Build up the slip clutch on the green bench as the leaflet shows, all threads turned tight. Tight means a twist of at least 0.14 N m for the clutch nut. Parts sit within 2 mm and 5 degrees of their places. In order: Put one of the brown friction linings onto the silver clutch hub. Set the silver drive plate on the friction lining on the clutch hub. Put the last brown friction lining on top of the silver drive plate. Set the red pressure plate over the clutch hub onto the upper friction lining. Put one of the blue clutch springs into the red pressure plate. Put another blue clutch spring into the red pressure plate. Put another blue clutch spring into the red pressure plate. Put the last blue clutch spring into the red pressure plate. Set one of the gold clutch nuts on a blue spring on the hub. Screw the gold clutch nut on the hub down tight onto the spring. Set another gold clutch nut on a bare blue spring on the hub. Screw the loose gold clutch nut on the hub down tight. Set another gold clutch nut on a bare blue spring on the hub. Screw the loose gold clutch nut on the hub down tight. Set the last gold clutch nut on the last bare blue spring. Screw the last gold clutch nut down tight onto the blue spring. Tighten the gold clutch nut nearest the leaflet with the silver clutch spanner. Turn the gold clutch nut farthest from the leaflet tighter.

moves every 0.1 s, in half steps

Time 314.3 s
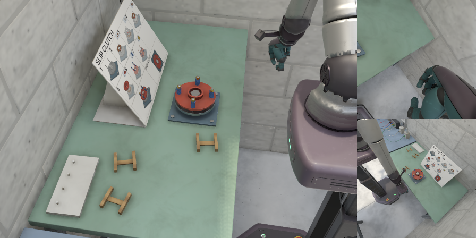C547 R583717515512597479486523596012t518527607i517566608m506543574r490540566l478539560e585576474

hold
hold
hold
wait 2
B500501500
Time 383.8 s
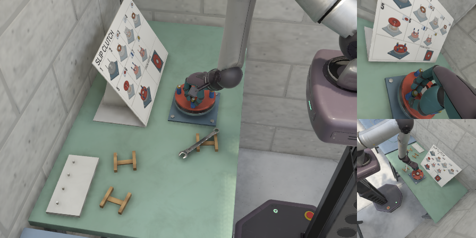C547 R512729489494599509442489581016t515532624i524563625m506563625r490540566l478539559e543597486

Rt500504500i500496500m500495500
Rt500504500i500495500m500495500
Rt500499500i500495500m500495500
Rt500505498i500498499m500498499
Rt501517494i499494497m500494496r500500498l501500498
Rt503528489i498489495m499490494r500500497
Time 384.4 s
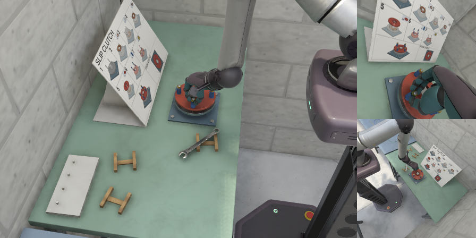C547 R512729489494599509442489581010t515534624i524559625m506559625r490540566l478539559e543597486

Rt503529488i497487495m499488494l501501497
Rt504527488i497486495r500500497
Rt505524489m500488494r500500497l501500498
Rt506522490m500486493l500500498
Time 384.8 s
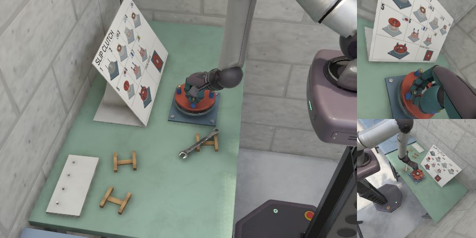C547 R512729488494599509442489581003t514540623i524558625m506558625r490540561l479540555e543596485

Rr500500497l500500498
hold
Rr500501497l500501498
R500502500500502500500
R500502500500514500500
R498502501500528500500i497486494r500501498l500501498
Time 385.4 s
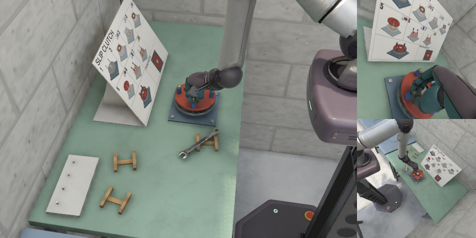C547 R512729488494599509443489581004t514539623i524558625m507558625r490541558l478541553e543596485

R498502501498538501500e486510489
R498502501498540501500
R500502500498530501500t508523490i497488495m498485492r499501499
Rt509524489i497487495m498484491r499502499
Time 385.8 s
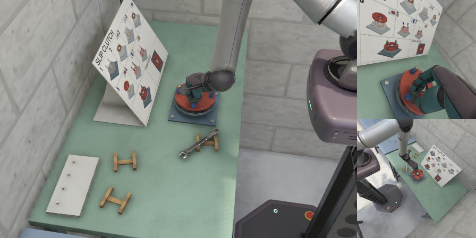C547 R511729488496599510462490592002t511540623i524556624m506558625r490542556l478542551e541597483

hold
Rt510524489i496487495m501487493r500501500
hold
Rt506524489i496487495m501497499
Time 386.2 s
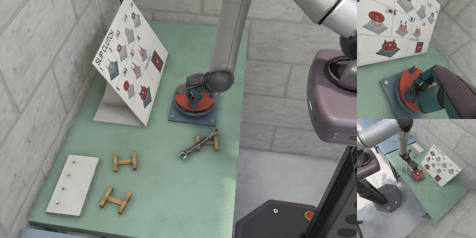C547 R512729488496599509464490593000t514542622i525558625m505547619r490543556l478542551e541597483

R501500502
hold
Rt504524489i496485494m500497499
hold
R503500501500500500500
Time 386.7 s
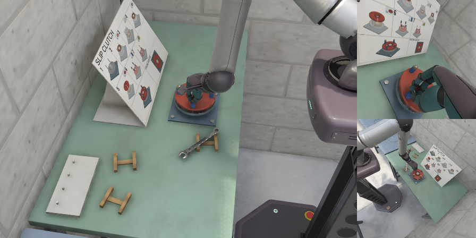C547 R512728487496599509464490593000t514543622i526558625m506547620r490543556l478542551e541597482

hold
Ri495484494
Rt505521489m499499499
Rm499499500
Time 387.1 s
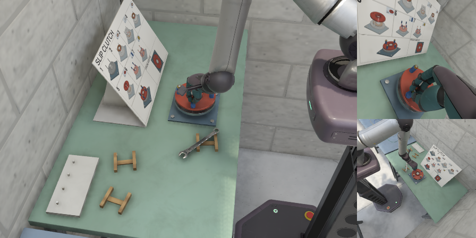C547 R512728487496599509464490593000t514545622i525558626m505546620r490543556l478542551e541597482

R502500505t505517491i496486495m499501501r500500501
Rt504501497i498496497m500511504r500499502l500499501
Rt503483501i499507499m499520506r500499505l500499504
Rt503477503i500509500m498520506r500498505l501498505
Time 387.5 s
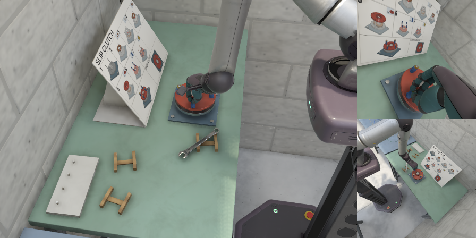C547 R512728487496599509464490593000t517542621i525560625m505548619r490542558l478541552e541597482

Rt500478503i499510500m499522507r500499504
Rt500490502i499507500m500524507
Rt499498500i499503500m502512502r500500502l500500502
Ri500499500m502502500r500500502
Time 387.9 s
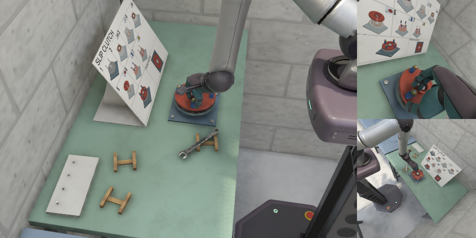C547 R512729488496599509464490593034t517522624i524570625m504574627r490541562l479540556e541597482

Rt499502500i500498500m501496499r500500502l500500502
Rm501496499r500500502l500500502
hold
Rm501499500
R501498502m500499500r500499501
R500496504t499501500m500499500
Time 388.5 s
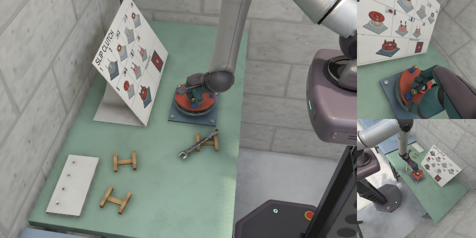C547 R512728488496599509464490593030t516524624i524568625m506570626r490541565l478540559e541597482

R498492505r500499501l501499501
R499484503501502502500
R501474502
R502468499
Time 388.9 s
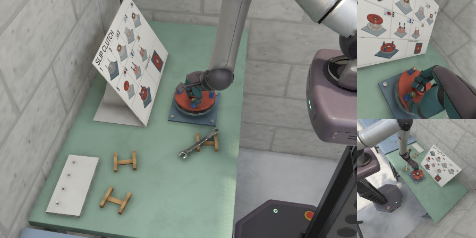C547 R511726488496599510465489593028t515525624i524568625m506569626r490540566l479539560e542595482

R502468499500500500500
R502474499
R503480501
hold
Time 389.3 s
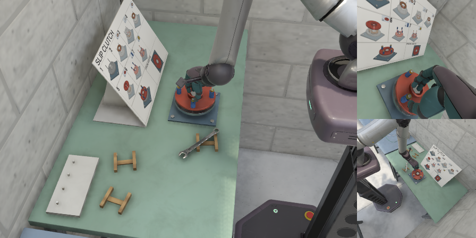C547 R511722488496599510465489593028t515525624i524568625m506569626r490540566l479539560e544590481

hold
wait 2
Rt500499501i500502501m500499499
Rt500491502i499511502m500491494
Rt500478502i497522502m499478477
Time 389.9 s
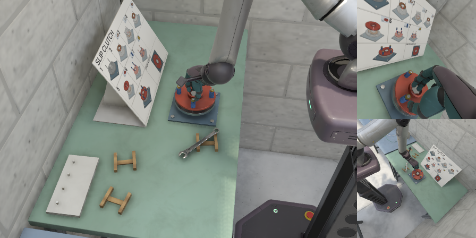C547 R512721488496599510465489593029t515524624i524570626m506568625r490540566l479539560e544590481

Rt500472500i495530499m500477462
Rt500472497i493524497m500486462
Rt500482497i494515496m501496476
Rm501498490
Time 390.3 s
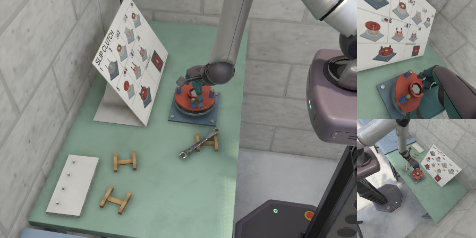C547 R512721488496599510465489593064t515494625i518601625m506544584r490540566l479539560e544590481

Rm500499494
Rm500500495
Rt500499500i500501500
hold
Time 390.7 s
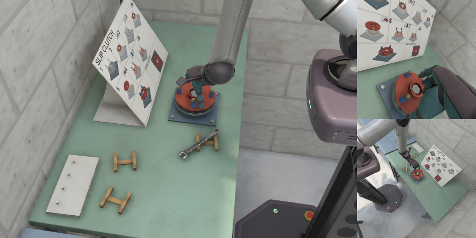C547 R512721488496599510465489593072t515488623i515606624m506544575r490540566l479539560e544590481

hold
hold
R503498483503494501500t500513502i500488502
R507496466505490502500t500514502
R510494454508486503500t500514501i500487501
